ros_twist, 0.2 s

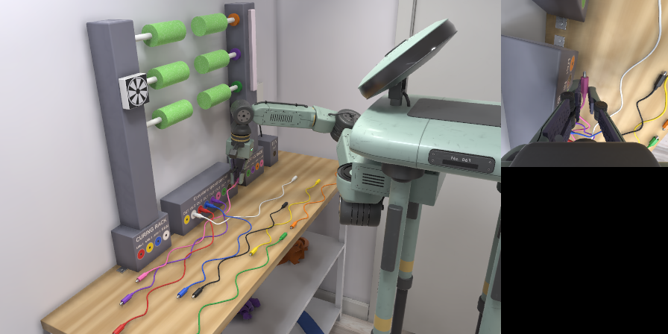R 689 -105 95, 12 0 -99, -97 -23 -11, 12. Base. Camera -66 1091 753, 46 -79 -40, -87 -49 -3

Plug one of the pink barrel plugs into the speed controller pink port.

twist: {linear: {x: -0.021, y: 0.035, z: 0.008}, angular: {x: -0.04, y: 0.05, z: 0.68}}
gripper: {position: 0.000}
cmd_vel: {linear: {x: 0.000, y: 0.000}, angular: {z: 0.00}}
